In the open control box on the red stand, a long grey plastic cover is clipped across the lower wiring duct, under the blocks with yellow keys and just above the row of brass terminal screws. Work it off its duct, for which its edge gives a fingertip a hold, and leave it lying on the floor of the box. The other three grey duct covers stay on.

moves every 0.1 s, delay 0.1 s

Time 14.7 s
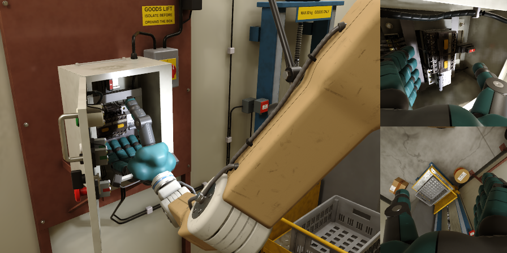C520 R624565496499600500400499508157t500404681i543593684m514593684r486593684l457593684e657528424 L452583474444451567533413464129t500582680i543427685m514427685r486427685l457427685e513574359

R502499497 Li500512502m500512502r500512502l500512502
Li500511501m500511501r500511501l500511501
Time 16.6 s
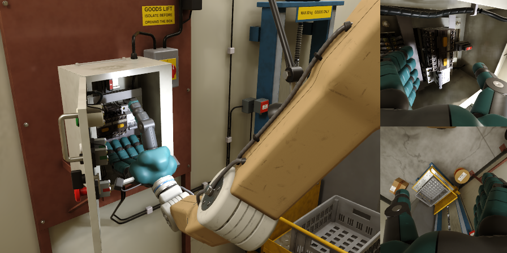C520 R624565496499600500400500508157t500404681i543593684m514593684r486593684l457593684e656527424 L453583474446445564537416459133t500582680i543424684m514424684r486424684l457424684e515574365

R501498497 L499502497i500499499m500499499
hold
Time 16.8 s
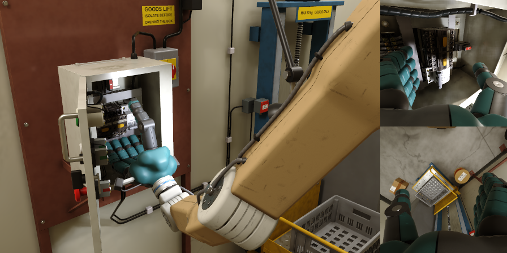C520 R624565496499600500400499508157t500404681i543593684m514593684r486593684l457593684e656527424 L453583474447445564537416459133t500582680i543423684m514423684r486423684l457423684e515574366

Li500499500m500499500r500498500l500498500
L500502496i500498500m500498500
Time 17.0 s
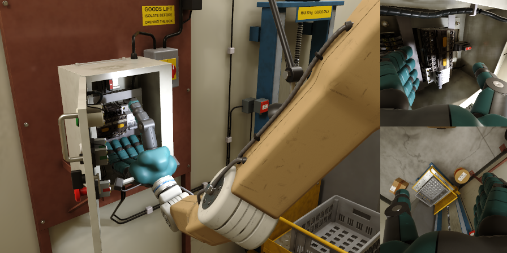C520 R624565496499600500400500508157t500404681i543593684m514593684r486593684l457593684e656527424 L453583474447445564537417459134t500582680i543423683m514423683r486423683l457423683e515574366

hold
hold
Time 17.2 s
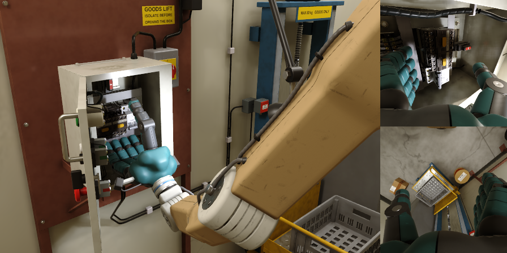C520 R624565496499600500400500508157t500404681i543593684m514593684r486593684l457593684e656527424 L454583474447445564537417459135t500582680i543421684m514421684r486421684l457421684e515574365

L500503496
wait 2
L501503496
hold
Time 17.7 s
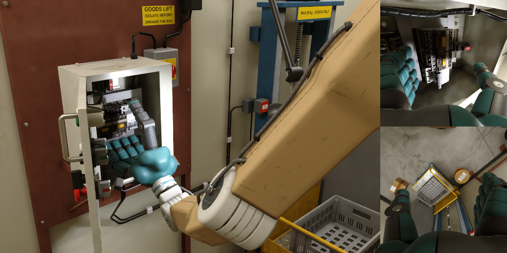C520 R624565496499600500400500508157t500404681i543593684m514593684r486593684l457593684e656527424 L454583473447445564537417459135t500582680i543421684m514421684r486421684l457421684e515574365

L500503496
R502498497
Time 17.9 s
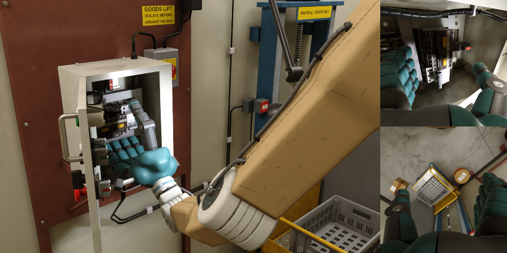C520 R624565496500600500400500508157t500404681i543593684m514593684r486593684l457593684e656527424 L453584473447445564537417459135t500582680i543421684m514421684r486421684l457421684e515574365

hold
hold
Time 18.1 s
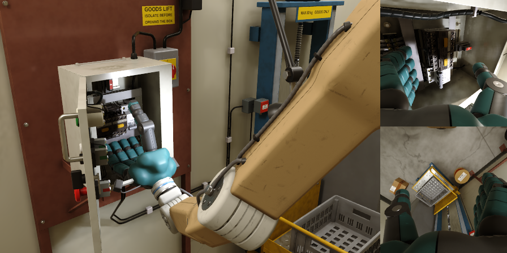C520 R624565496500600500400500508157t500404681i543593684m514593684r486593684l457593684e656527424 L453584473447445564537416459135t500582680i543421684m514421684r486421684l457421684e515575365

L501497498
L500494499
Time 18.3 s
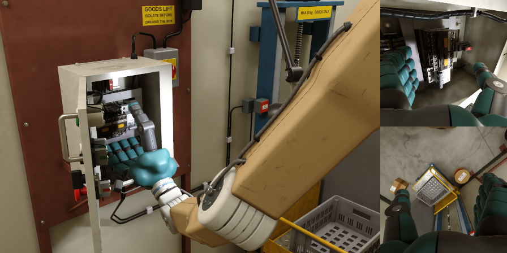C520 R624565496499600500400500508157t500404681i543593684m514593684r486593684l457593684e656527424 L453584473447445564537416459135t500582680i543421684m514421684r486421684l457421684e515575365

L500492499
L501492498
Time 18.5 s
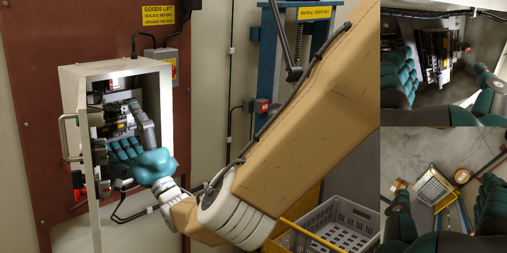C520 R624565496500600500400500508157t500404681i543593684m514593684r486593684l457593684e656527424 L453583473446446565537416460135t500582680i543421684m514421684r486421684l457421684e515574364

L502491497
L502492497
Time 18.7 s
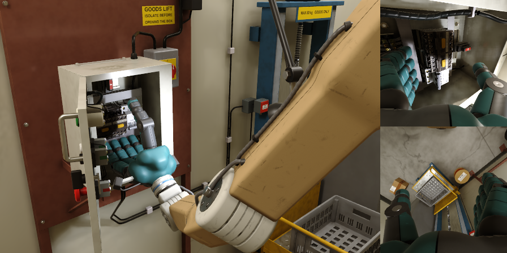C520 R624565496500600500400500508157t500404681i543593684m514593684r486593684l457593684e656527424 L453583473446446565536416460136t500582680i543420683m514420683r486420683l457420683e514574363

L502492498i500501500m500501500
L502493498501500501500i500502500
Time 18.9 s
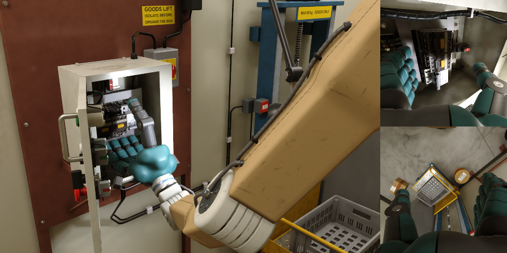C520 R624565496500600499400500508157t500404681i543593684m514593684r486593684l457593684e656527424 L453582473446446565536416460137t500582680i543419683m514419683r486419683l457419683e514574362

L502494498m500503500r500502500
Li500504500r500503500
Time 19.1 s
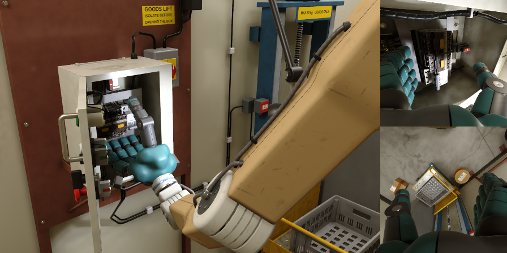C520 R624565496500600500400500508157t500404681i543593684m514593684r486593684l457593684e656527424 L453582473446446565536416460138t500582680i543419683m514419683r486419683l457419683e514574362

R502498497 Li500504501m500504501r500504501l500503501
Li500505501m500505501l500504501
L502494497r500505501
L503494496i500506501m500506501l500505501
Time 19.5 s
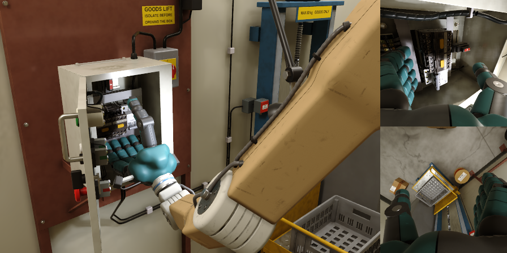C520 R624565496500600500400500508157t500404681i543593684m514593684r486593684l457593684e656527424 L453582473446446565536416460138t500582680i543419683m514419683r486419683l457419683e514574361

L503494496r500506501
Li500507501m500507501l500506501
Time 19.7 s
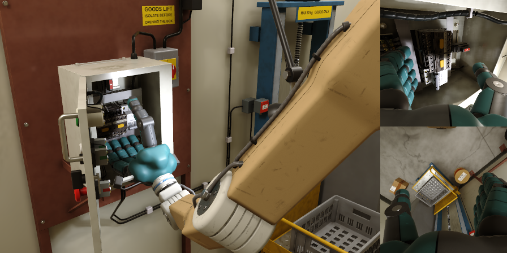C520 R624565496500600499400500508157t500404681i543593684m514593684r486593684l457593684e656528424 L453582473446447565536416460137t500582680i543419683m514419683r486419683l457419683e514574361

Lr500507501
L502493498i500507502m500507502r500507502l500506502
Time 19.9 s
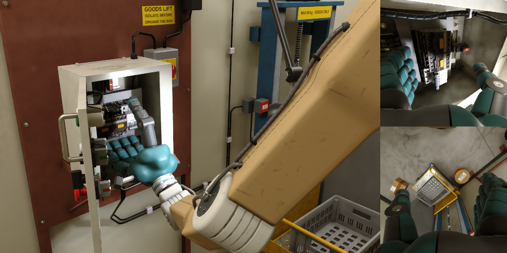C520 R624565496500600500400500508157t500404681i543593684m514593684r486593684l457593684e657528424 L454582472446447565535415460137t500582680i543420683m514420683r486420683l457420683e514574360

Li500507502l500506502
Lm500507502
L503494498r500507502l500507502
L503495497i500508502m500508502
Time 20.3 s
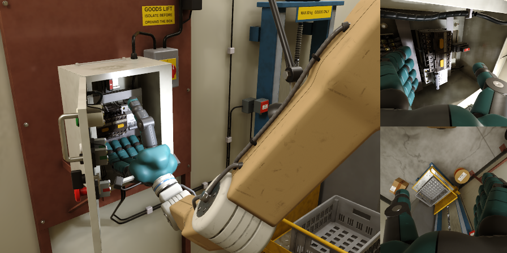C520 R624565496500600500400500508157t500404681i543593684m514593684r486593684l457593684e657528424 L454582472446447565535415460137t500582680i543420683m514420683r486420683l457420683e514574360

hold
Li500507501m500507501r500507501
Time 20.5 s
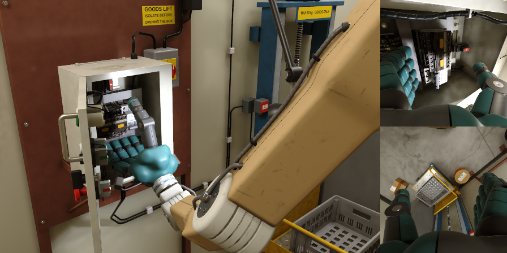C520 R624565496500600500400500508157t500404681i543593684m514593684r486593684l457593684e656528424 L454582472446447565535415460135t500582680i543421684m514421684r486422684l457422684e514575360

Lr500506501
hold
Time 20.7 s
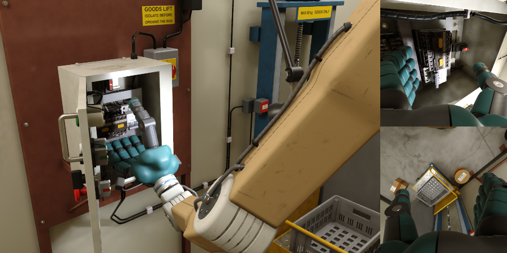C520 R624565495499600500400500508157t500404681i543593684m514593684r486593684l457593684e656527424 L454582471445447565535415461134t500582680i543423684m514423684r486423684l457423684e514575359

hold
L498495502i500504500m500504500r500503500l500503500
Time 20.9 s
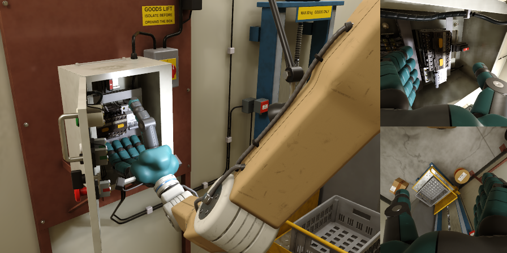C520 R624565496500600500400500508157t500404681i543593684m514593684r486593684l457593684e656527424 L454582471445447565535415461133t500582680i543423684m514423684r486423684l457423684e514575360

L498496503i500503500m500503500
L499496502l500502500
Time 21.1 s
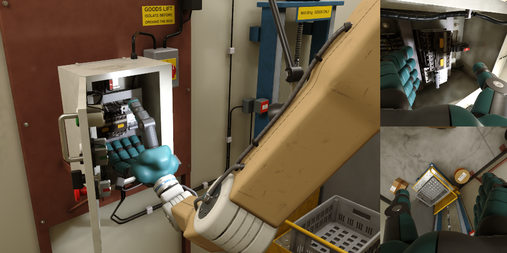C520 R624565496500600500400500508157t500404681i543593684m514593684r486593684l457593684e656527424 L454583472445447565535415461133t500582680i543423684m514423684r486423684l457423684e514575361

Lm500503501r500502501l500502501
Li500503501m500503501l500502501
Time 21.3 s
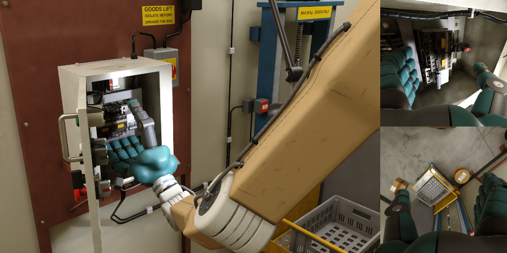C520 R624565496500600500400500508157t500404681i543593684m514593684r486593684l457593684e656527424 L453583473446447565536415460134t500582680i543423683m514423683r486423683l457423683e514574362

Li500502501m500502501r500502501
Ll500502501
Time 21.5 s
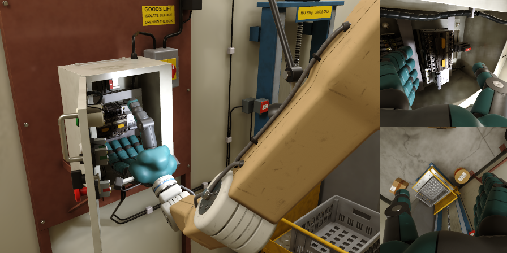C520 R624565496500600500400500508157t500404681i543593684m514593684r486593684l457593684e656527424 L453583473446446565536416460134t500582680i543422684m514422684r486422684l457422684e514574362

L502495497
hold
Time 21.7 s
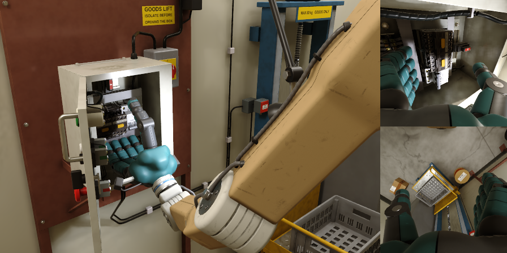C520 R624565496500600500400500508157t500404681i543593684m514593684r486593684l457593684e656527424 L453583473446446565536416460135t500582680i543422684m514422684r486422684l457422684e514574362

L502496497
Ll500502500
